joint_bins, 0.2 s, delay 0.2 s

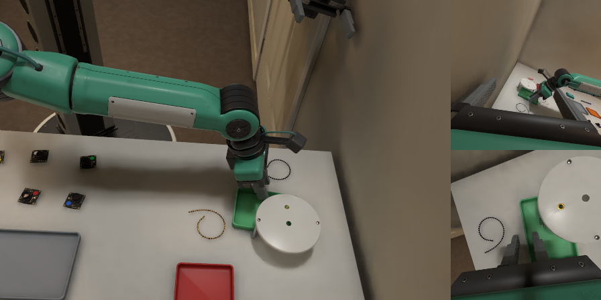R joints 61 7 -78 60 -123 61 12, 721 54 830, 28 25 -93, 66 -75 -1, 25. L joints -5 57 -9 116 -65 13 -47, 578 312 1038, 79 -60 -7, -57 -78 25, 110. Torso joints 713. Camera 969 -333 1467, -44 46 -77, 63 77 10

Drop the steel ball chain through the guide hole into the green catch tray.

128 128 128 127 128 128 128 58 128 128 128 128 128 128 128 255 128
